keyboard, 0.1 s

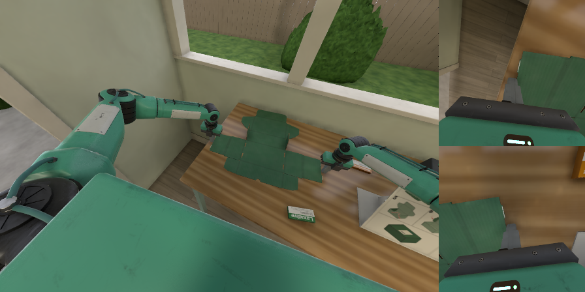R 540 673 359, 1 100 0, 94 -1 -34, 0. L -44 673 566, -1 100 1, 94 1 -33, 0. Base. Camera 685, 0 79 61, 100 0 0

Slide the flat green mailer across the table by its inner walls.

R> r1 L> r1
